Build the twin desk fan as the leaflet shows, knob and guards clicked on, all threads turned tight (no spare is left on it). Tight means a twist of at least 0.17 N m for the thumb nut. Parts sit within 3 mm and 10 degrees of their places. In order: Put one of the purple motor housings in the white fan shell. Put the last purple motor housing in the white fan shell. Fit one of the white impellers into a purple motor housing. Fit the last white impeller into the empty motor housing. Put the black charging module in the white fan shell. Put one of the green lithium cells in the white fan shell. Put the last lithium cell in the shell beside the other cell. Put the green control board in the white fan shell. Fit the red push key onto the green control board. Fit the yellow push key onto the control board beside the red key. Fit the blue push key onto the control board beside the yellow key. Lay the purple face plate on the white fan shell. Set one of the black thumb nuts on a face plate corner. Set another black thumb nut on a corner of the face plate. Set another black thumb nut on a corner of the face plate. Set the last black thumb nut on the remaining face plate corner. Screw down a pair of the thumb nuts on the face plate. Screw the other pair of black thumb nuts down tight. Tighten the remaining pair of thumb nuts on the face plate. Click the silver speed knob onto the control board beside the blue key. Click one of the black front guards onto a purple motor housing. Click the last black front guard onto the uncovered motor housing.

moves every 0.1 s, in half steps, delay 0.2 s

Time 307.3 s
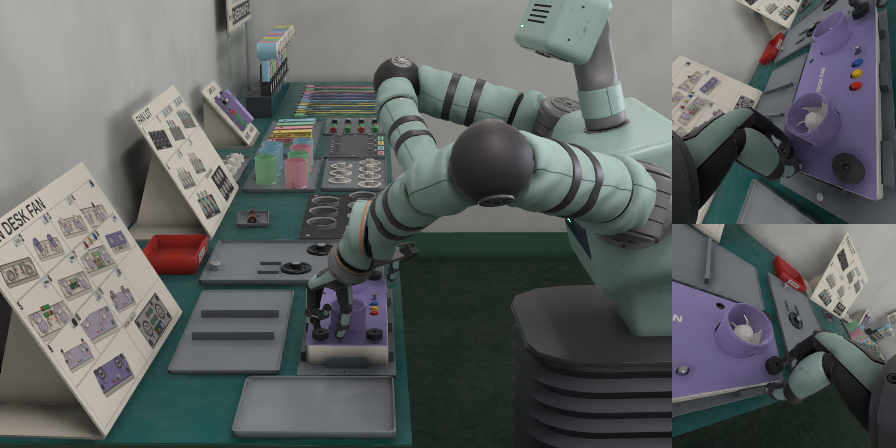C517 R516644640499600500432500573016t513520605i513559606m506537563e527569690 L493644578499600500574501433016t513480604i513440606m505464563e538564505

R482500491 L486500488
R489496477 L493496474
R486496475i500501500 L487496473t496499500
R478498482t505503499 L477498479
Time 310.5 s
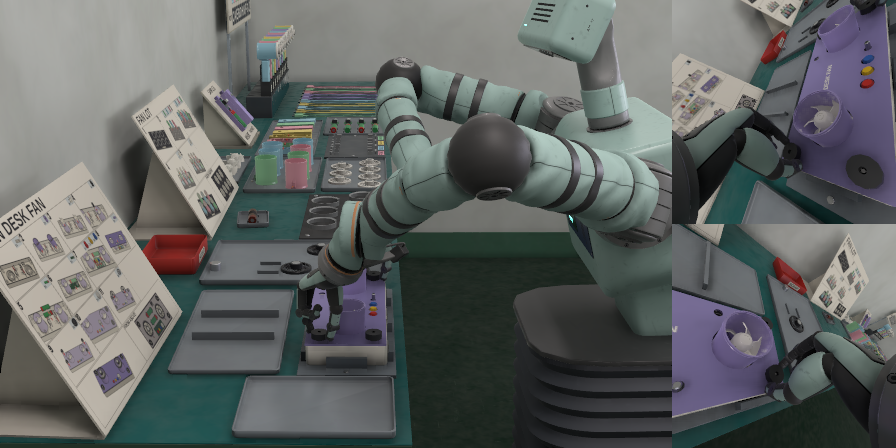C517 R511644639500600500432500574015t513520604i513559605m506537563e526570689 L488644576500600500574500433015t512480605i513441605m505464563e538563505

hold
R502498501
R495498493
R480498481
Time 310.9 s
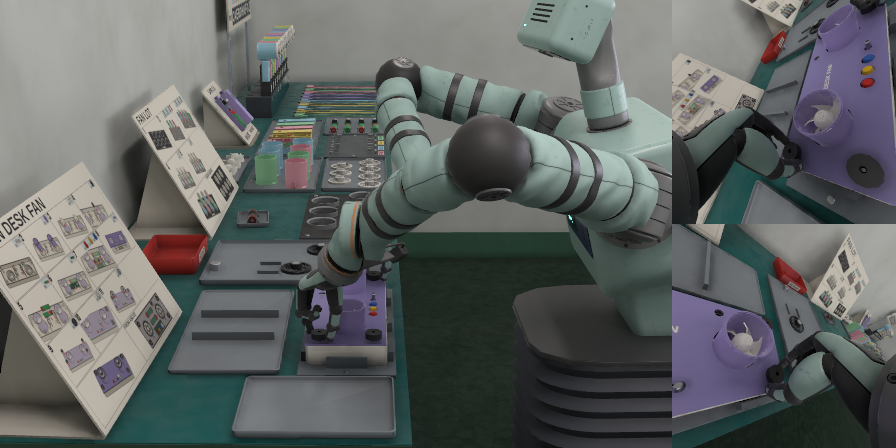C517 R511644639500600500432500574015t513520604i513559605m506537563e526570689 L488644576500600500574500433015t512480605i513441605m505464563e539563505

R486498475
R510496476
R522496489
R517498511
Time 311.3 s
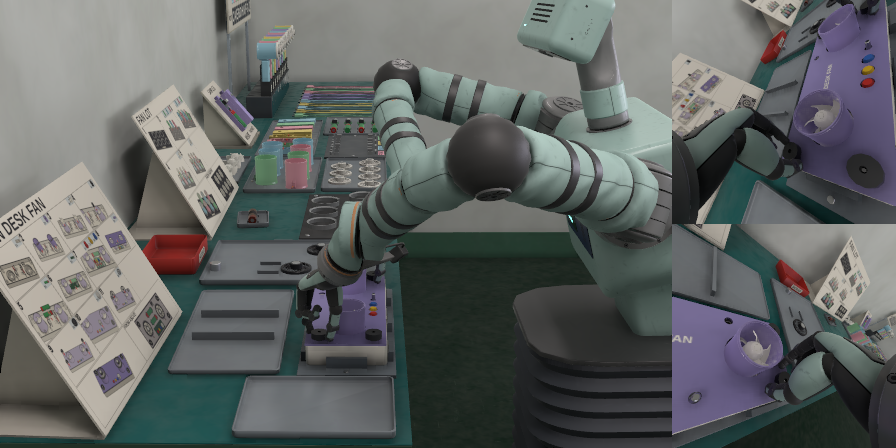C517 R509645636500600500432500574015t513520604i513559605m506537563e525571685 L488644576500600500574500433015t512480605i513441605m505464563e539563505

R512498524
R518498527
R527498525
R533498519i498497500
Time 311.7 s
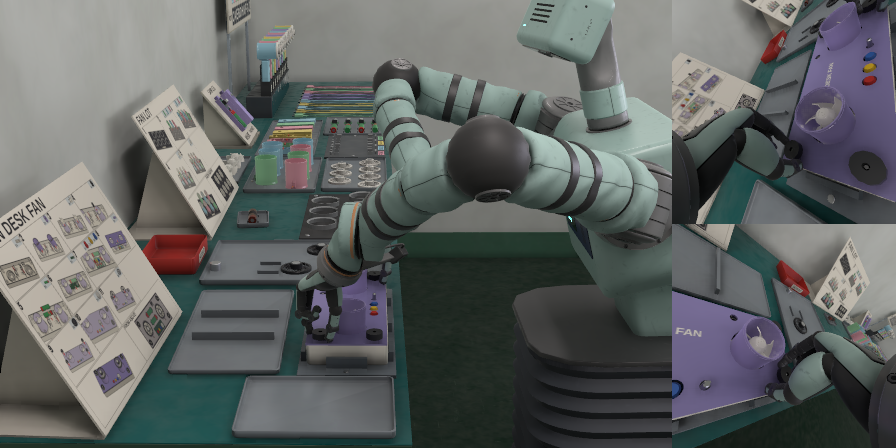C517 R511645636500600500432500573016t513520604i515560605m506537563e525570686 L488645576500600501574500433015t512480605i513441605m505464563e539563505

R518496523i498493499
R484496537i499492499
R468500531i500497500e510506537
R479500502i501500500e499512506
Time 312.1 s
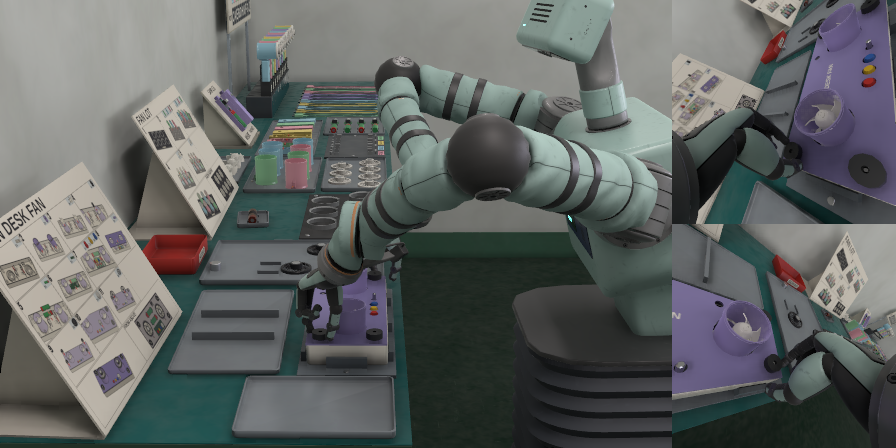C517 R515644640499600500432500573016t513520604i513560606m506537563e526569689 L489644576500600500574500433015t512480605i513441605m505464563e539563505

R488498480i500501500
R488498476i500501500
R480496481t505503500
R474496489
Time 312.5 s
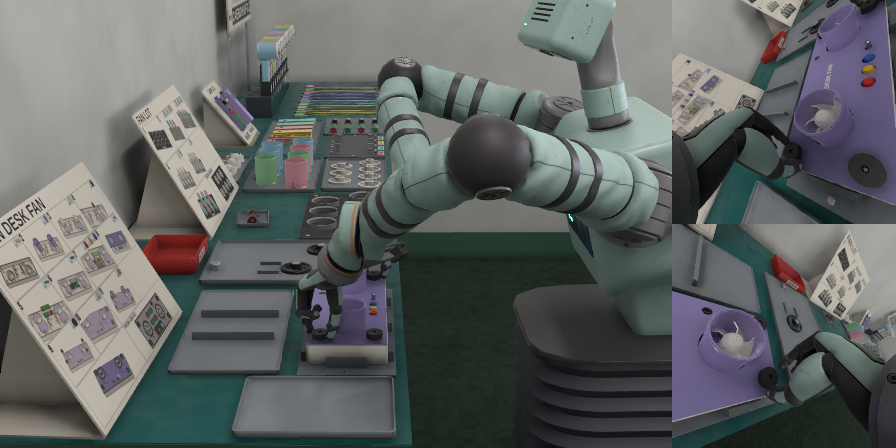C517 R510645641500600500432500574017t508518604i513558605m506537563e526571690 L488644576500600500574500433015t512480605i513441605m505464563e538563506

R490498484t507506500
R522498466t505508500
R535496471t500502500
R523496498
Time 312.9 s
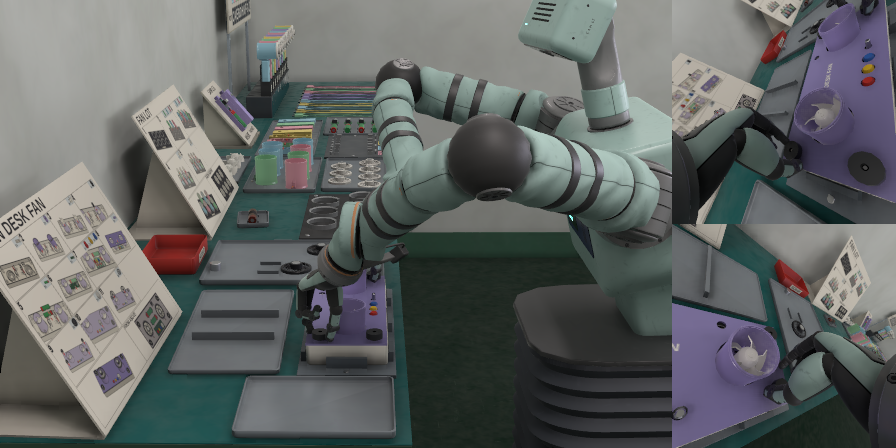C517 R507645637500600500432500574015t514520604i513558605m506537563e525571685 L488645576500600500574500433015t512480605i513441605m505464563e538563506

R515496519t498498500 L504496502
R518498527t498499500
R526498524i499497500
R532498516
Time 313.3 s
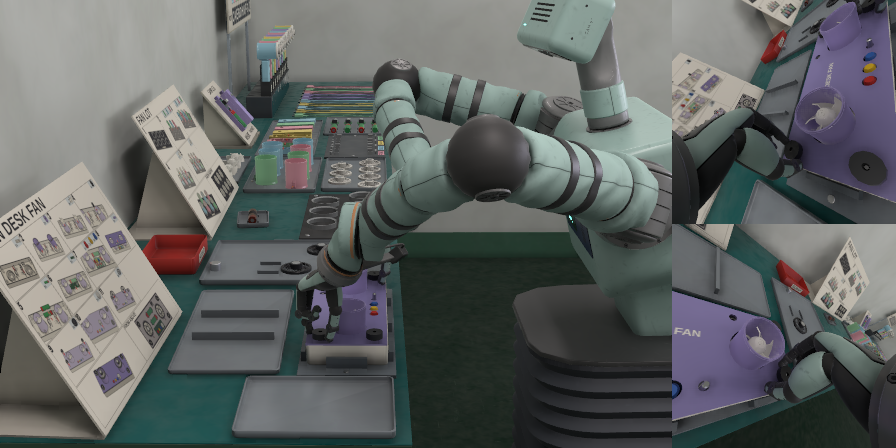C517 R511645636499600500432500573015t514521604i514561606m506537563e525570686 L488645576500600501574500433015t512480605i513441605m505464563e539563505

R515496519i499493499
R482498536i500492498
R468500531i500498499
R480498503i500501500
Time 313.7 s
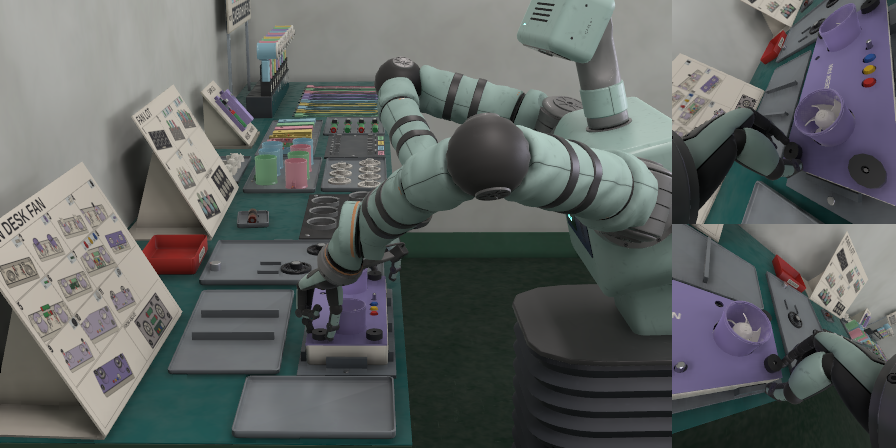C517 R515644640499600500432500573015t513520604i512559606m506537563e526570689 L489644576500600500574500433015t512480605i513441605m505464563e539563505

R489496481
R488496476t503502500
R480496481
R474496489t507504500e495514497
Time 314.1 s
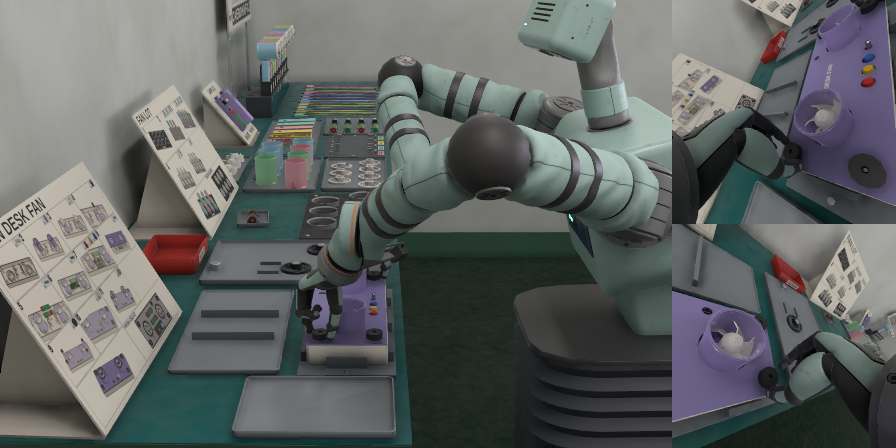C517 R510645642500600500432500573017t509518605i513558605m506537563e527570691 L488644576500600500574500433015t512480605i513441605m505464563e538563506

R483498489t506506499e495510493
R500498482t505508499e493506483
R520496488t501502499e496502487
R531496509t498499500
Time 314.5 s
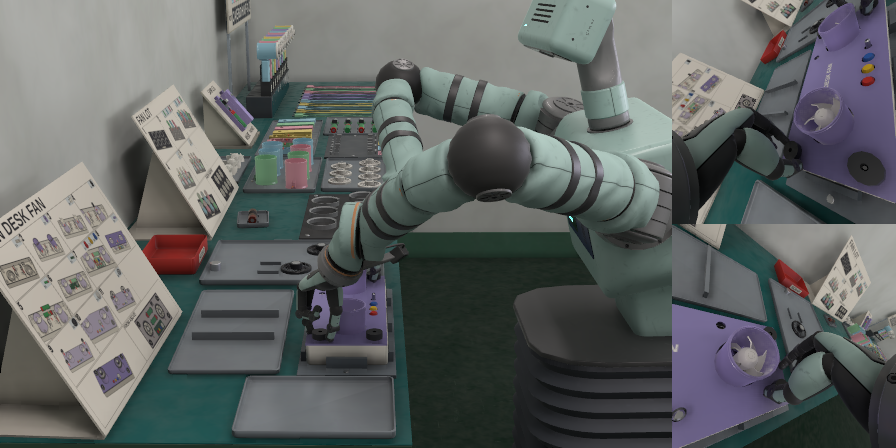C517 R506645638500600500432500574015t514520604i513558605m506537563e525571687 L488645576500600500574500433015t512480605i513441605m505464563e538563505

R528496516
R514498512
hold
hold
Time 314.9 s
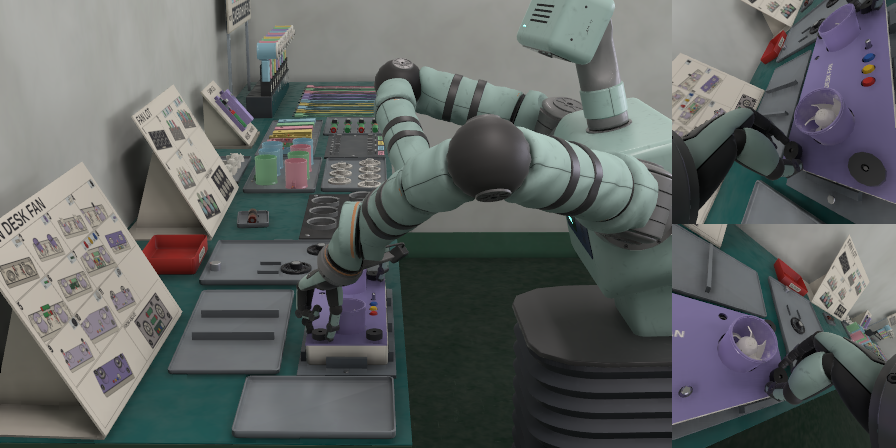C517 R511644639500600500432500573014t513521604i512558605m506537563e526571688 L488644576500600501574500433015t512480605i513441605m505464563e539563505

hold
hold
hold
hold
R488496487
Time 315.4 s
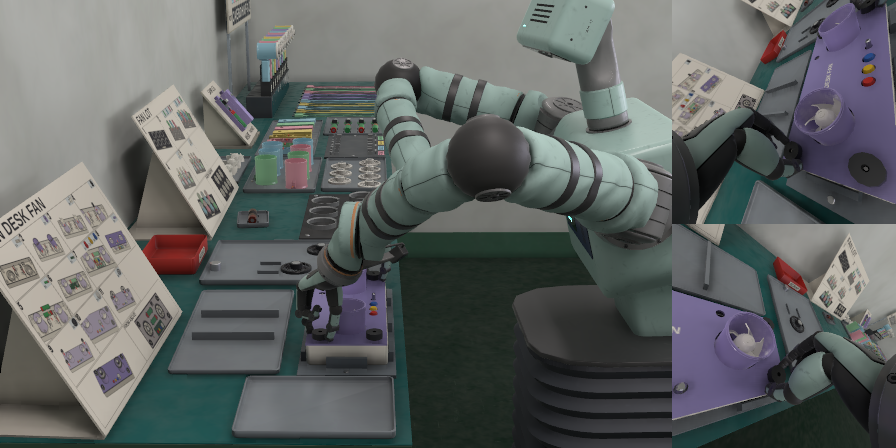C517 R511645639500600500432500574015t513520604i513558605m506537563e526571689 L488644576500600500574500433015t512480605i513441605m505464563e539563505

R481496477
R498496474
R519498480
R520498501
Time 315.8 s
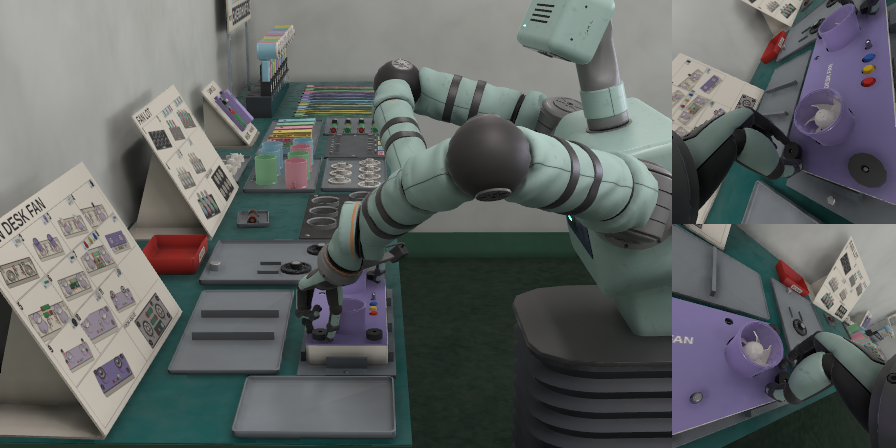C517 R508645636500600500432500574015t513520604i513558605m506537563e525571686 L488644576500600500574500433015t512480605i513441605m505464563e538563505

R512498520
R515498528
R524498528i499503500
R533498528501502498500i497505501
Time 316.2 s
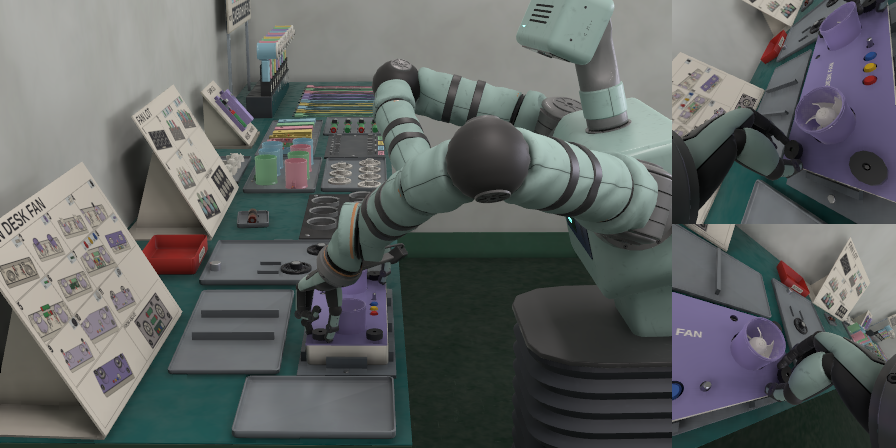C517 R511645635499600500431500573013t513520604i516555605m506537563e525570686 L488645576500600501574500433015t512480605i513441605m505464563e539563505

R536498530
R514498548i494502500
R483498550i495493499
R475498519i498496499
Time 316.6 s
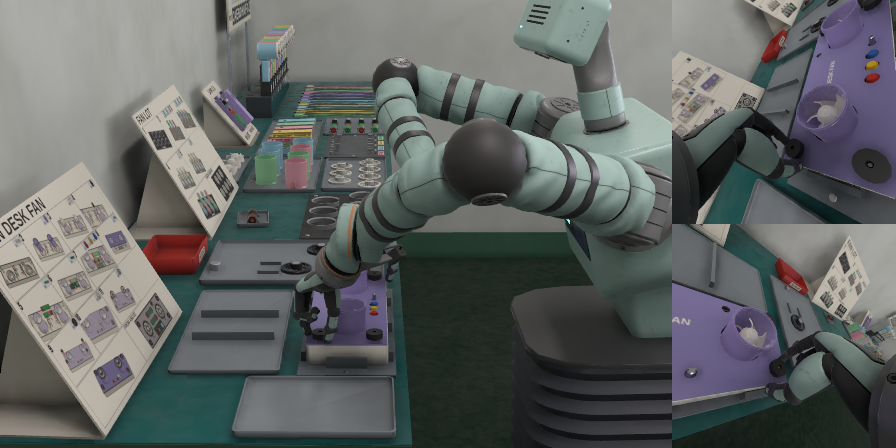C517 R514645639500600500431500572018t513520604i515565606m506537563e526570688 L488645576500600501574500433015t512480605i513441605m505464563e539563505

R483500485i500497499
R485498472i501498500
R482496477
R479496485t506500501
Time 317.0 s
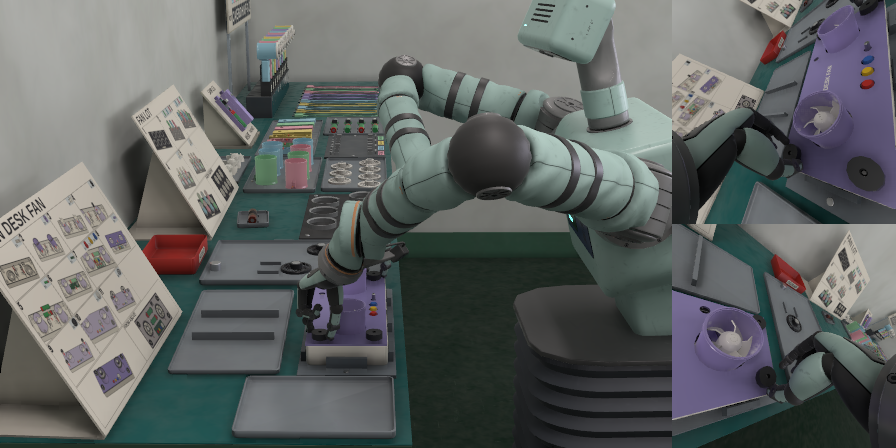C517 R510645642501600500432500573015t506521603i512559605m506537563e527570691 L488645576500600500574500433015t512480605i513441605m505464563e538563506

R478496486t513500502
R500496469t516503502
R524496454t522505502e487512460
R525498477t514506500
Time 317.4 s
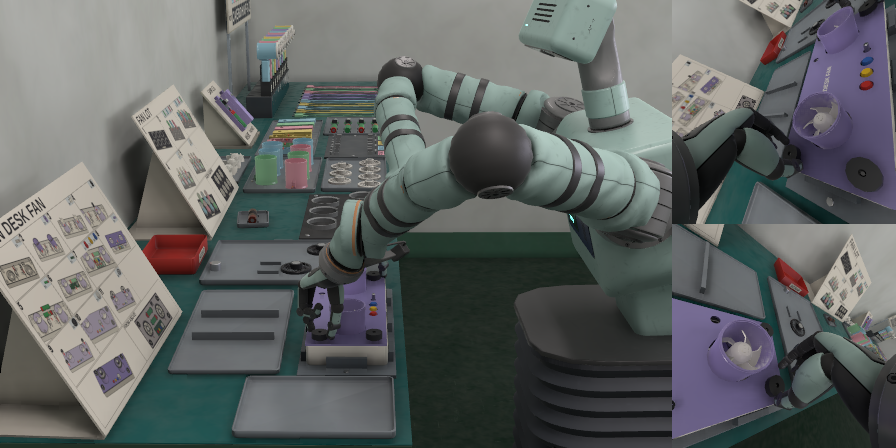C517 R508645640500600500432500573020t498516603i513558606m506537563e526570689 L489644577500600500574500433015t512480605i513441605m505464563e538563506

R517498511t501501500
R518496527t496500500
R524496528t495499500
R531498523
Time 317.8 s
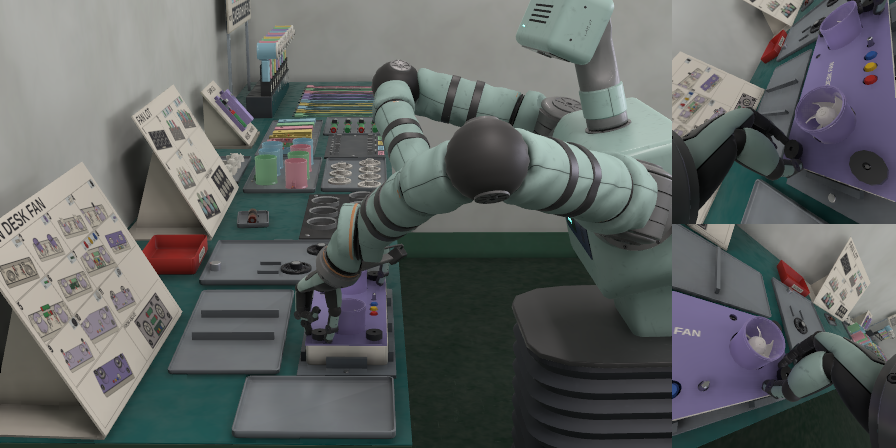C517 R511645636500600500432500573014t517521605i514558606m506537563e525571686 L488645576500600501574500433015t512480605i513441605m505464563e538563505

R529496517i498496499
R500496527i499494499
R470498536i499495499
R471500517i500499500
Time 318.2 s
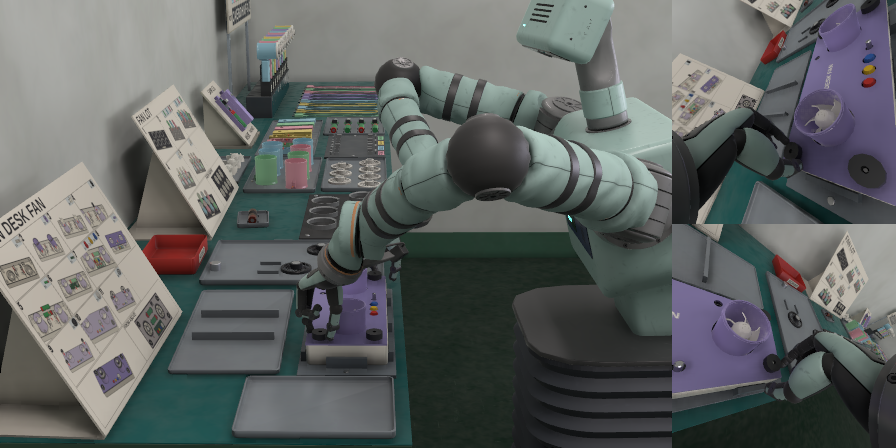C517 R515644640500600500432500573016t513520605i513560606m506537563e526570689 L489644576500600500574500433015t512480605i513441605m505464563e539563505

R486498488
R489496477i500501500
R484496478i500501500
R477498484t507500500
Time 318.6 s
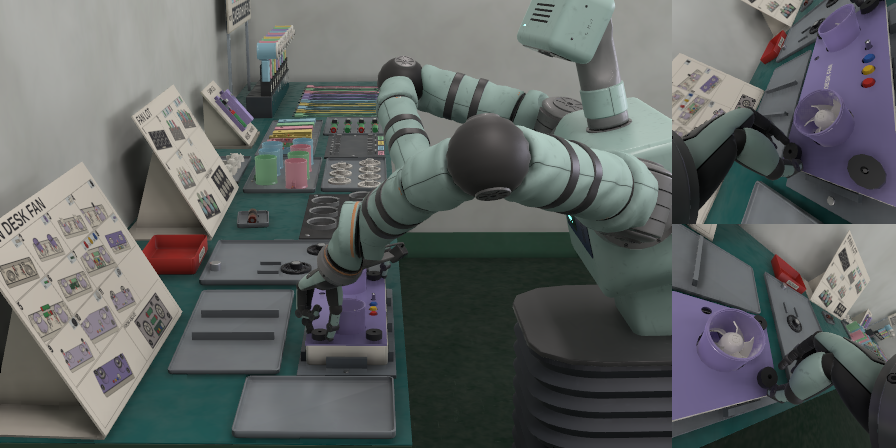C517 R510645642500600500432500573015t506520604i513558605m506537563e527570691 L488644577500600500574500433015t512480605i513441605m505464563e538563506

R477496484t511501500
R500496469t516503501
R524496454t521506501
R525498477t514506500
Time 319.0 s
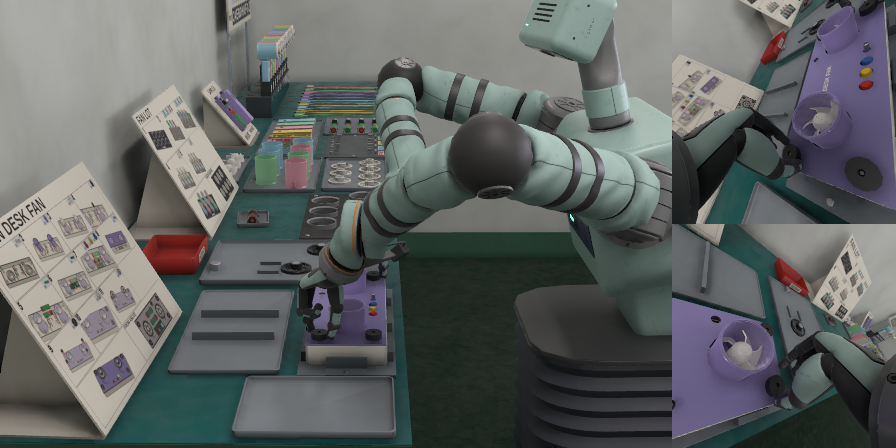C517 R508645638500600500432500573019t506516604i513559605m506537563e526571688 L489644577500600500574500433015t512480605i513441605m505464563e538563506

R517496511t501501500
R518496527t496499500i500499500
R525496526
R532498521i499499500
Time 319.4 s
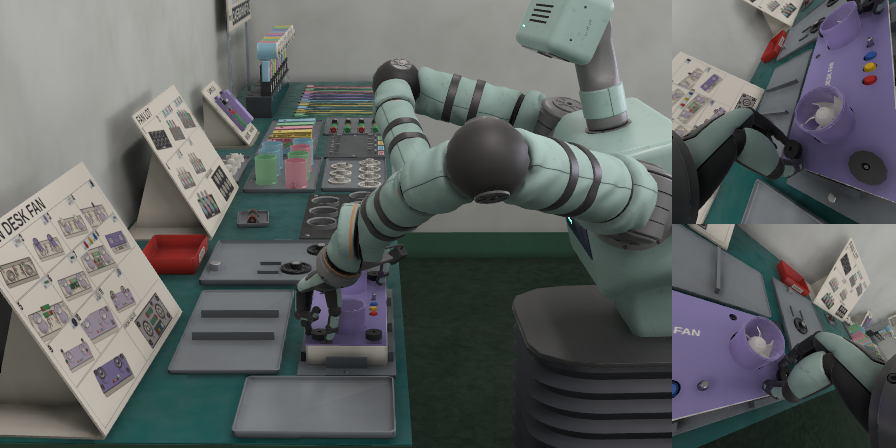C517 R511645636500600500432500573014t516521604i514559605m506537563e525570685 L488645576500600501574500433015t512480605i513441605m505464563e538563505

R530496515i499495499
R514496516i499493499
R493498519i499494499
R478500504i499499500e500512513
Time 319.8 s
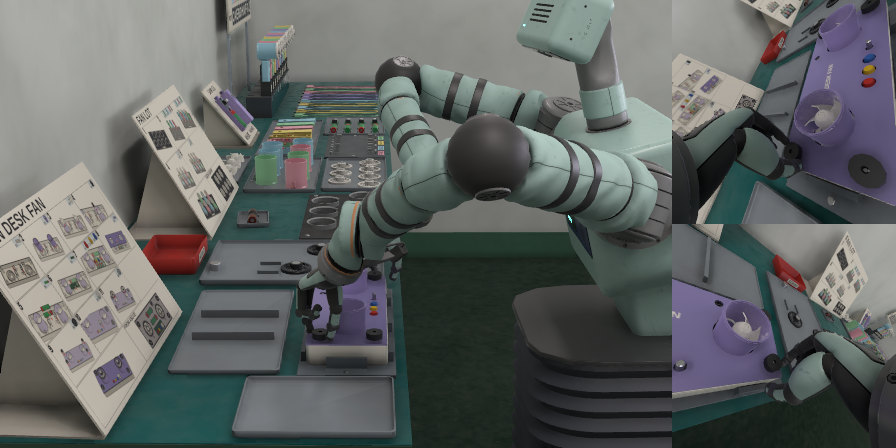C517 R516644640500600500432500573015t513520604i513559605m506537563e526569689 L489644576500600500574500433015t512480605i513441605m505464563e539563505

R473498486i500501500e494514495
R482498486e495506488
hold
R503496499
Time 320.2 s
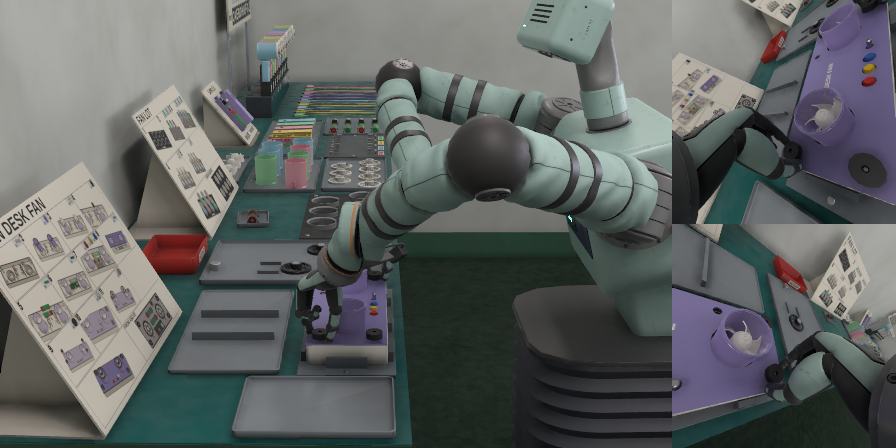C517 R511645640500600500432500573015t513520604i512558605m506537563e526571690 L488645576500600500574500433015t512480605i513441605m505464563e538563505

hold
hold
hold
hold
hold
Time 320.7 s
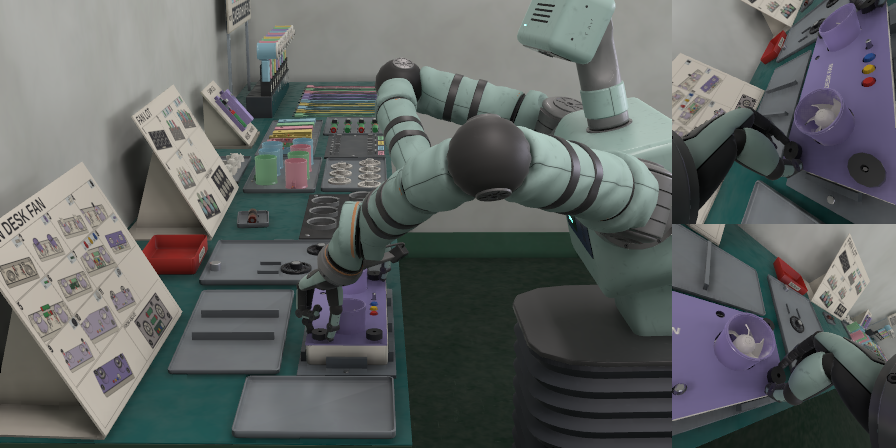C517 R511645639500600500432500573015t513520604i513558605m506537563e526571689 L488644576500600500574500433015t512480605i513441605m505464563e538563505

R490496488
R483496476
R499496475
R519498480
R520498501
